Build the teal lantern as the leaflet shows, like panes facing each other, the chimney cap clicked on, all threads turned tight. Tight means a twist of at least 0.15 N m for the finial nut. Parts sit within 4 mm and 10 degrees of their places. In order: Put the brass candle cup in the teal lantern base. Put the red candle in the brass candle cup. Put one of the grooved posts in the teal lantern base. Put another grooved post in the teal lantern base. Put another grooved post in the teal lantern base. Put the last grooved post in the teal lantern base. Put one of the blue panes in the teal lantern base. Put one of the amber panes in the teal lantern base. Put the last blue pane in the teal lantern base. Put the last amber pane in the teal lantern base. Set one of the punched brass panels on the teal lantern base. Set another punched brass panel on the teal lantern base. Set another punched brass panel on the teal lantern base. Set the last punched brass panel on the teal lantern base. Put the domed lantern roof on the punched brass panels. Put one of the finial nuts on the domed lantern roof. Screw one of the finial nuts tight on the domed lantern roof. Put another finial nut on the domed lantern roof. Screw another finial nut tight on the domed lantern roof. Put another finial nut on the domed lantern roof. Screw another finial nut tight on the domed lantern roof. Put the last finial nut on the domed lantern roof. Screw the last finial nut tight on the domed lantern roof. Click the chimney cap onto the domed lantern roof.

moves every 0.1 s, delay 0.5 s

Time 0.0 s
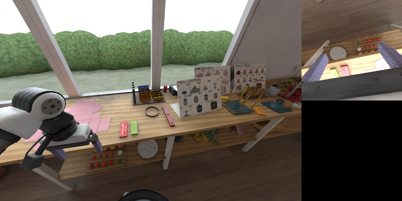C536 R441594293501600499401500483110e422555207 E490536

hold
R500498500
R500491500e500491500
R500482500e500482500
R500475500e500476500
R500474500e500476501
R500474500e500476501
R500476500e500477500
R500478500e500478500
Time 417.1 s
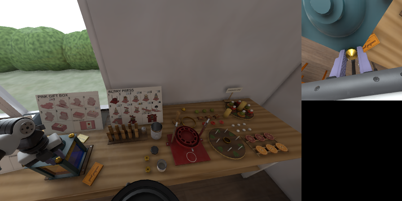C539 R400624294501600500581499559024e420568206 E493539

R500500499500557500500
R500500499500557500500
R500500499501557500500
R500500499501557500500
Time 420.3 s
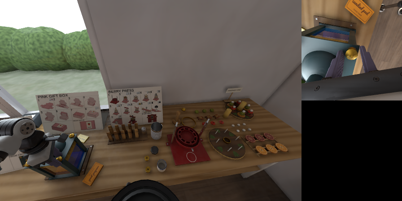C539 R400625294501600500568499426035e419574206 E493539

R500500500499444500500
R500499500500444500500e501494499
R500500500500447500500
R500500500500466500500
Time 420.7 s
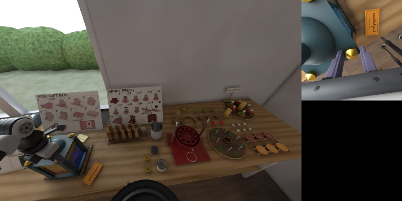C539 R400624294502600500600498499035e419571206 E493539

R500500500500487500500
hold
R500500500500500500482
hold
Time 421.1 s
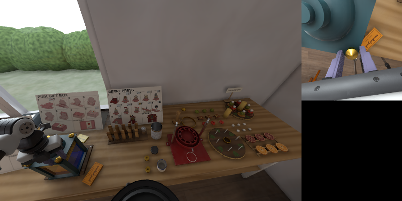C539 R400624294501600500577499564035e420569206 E493539

hold
hold
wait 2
R500500500500504500500
R500500500500522500500
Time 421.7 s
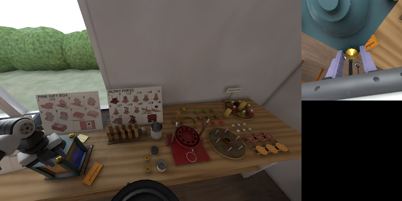C539 R400624294501600500562499579035e420568206 E493539

R500500500500542500500
R500500500500552500500
R500500500500554500500
R500500500500554500500
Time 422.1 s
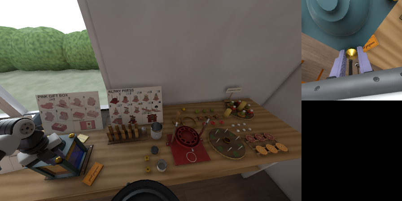C539 R400624294501600500562499578024e420568206 E493539

R500500500501554500500
R500500500501554500500
R500500500501554500500
R500500500500554501500
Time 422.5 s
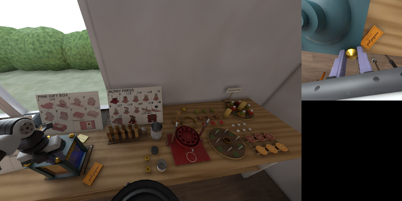C539 R400624294502600500595499530024e419570206 E493539

R500500500500554501500e499510500
R500500500501555500500
R500500500501555500500
R500500500501554500500
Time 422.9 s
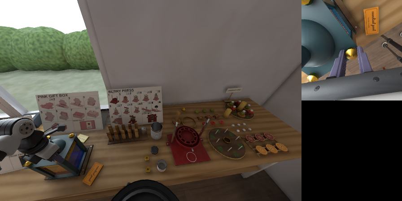C539 R400624294502600500589498455024e419573206 E493539

R500500500500554500500
R500500500500555500500
R500500500501555500500
R500500500501555500500
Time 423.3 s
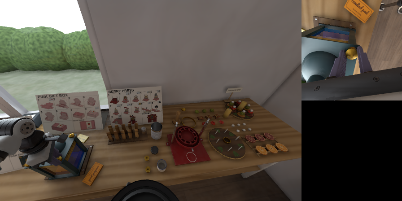C539 R400624294502600500531500405024e419576207 E493539

R500500500501551501500
R500500499500533501500
R500500499500514500500
hold
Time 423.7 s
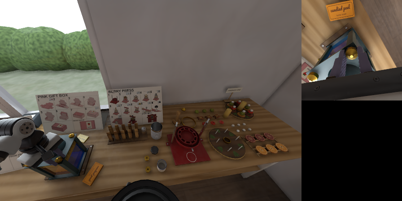C539 R400624294502600500465500407025e418578207 E493539

hold
R500500500500500500514
hold
hold
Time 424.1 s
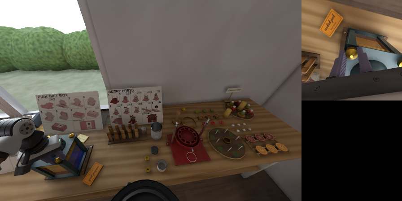C539 R400624294501600500414501449025e418579207 E493539

hold
hold
hold
hold
hold
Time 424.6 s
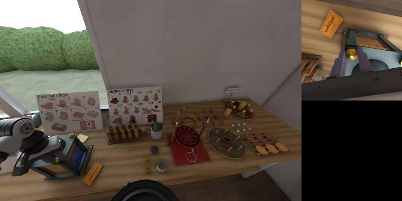C539 R400624294501600500413501450034e418579207 E493539

R500488500
R500475500
R501460500e502466502
R502451501500501500531e504458502
R507448505
R515454510500503500500
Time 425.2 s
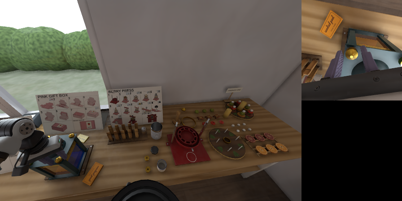C539 R400623294502600500413502450038e418578207 E493539

R528474520500505500500
R540493529500506500500
R546503533500506499500
R547504534500506499500
